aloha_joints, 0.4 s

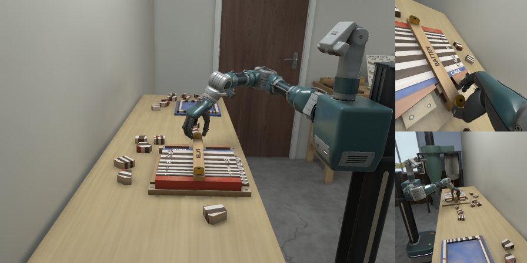R joints 111 62 -102 114 87 -58 25, 528 -158 904, 0 0 -100, 87 50 0, 43, tips 15 18 124, 24 76 126, 6 76 125, -10 40 66, -22 39 59. Torso joints 522. Base. Camera 554 1049 1316, -2 -95 -32, -100 1 3
[1.942, 1.084, -1.776, 1.991, 1.511, -1.018, 0.439, 0.45, 0.015, 0.018, 0.124, 0.024, 0.076, 0.126, 0.006, 0.076, 0.125, -0.010, 0.040, 0.066, -0.022, 0.039, 0.059, 0.522, 0.000, 0.000, 0.000]

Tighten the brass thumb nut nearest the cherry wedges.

[1.940, 1.107, -1.772, 1.994, 1.519, -1.020, 0.417, 0.30, 0.015, 0.024, 0.124, 0.024, 0.065, 0.126, 0.006, 0.067, 0.125, -0.010, 0.040, 0.066, -0.021, 0.039, 0.059, 0.522, 0.000, 0.000, 0.000]
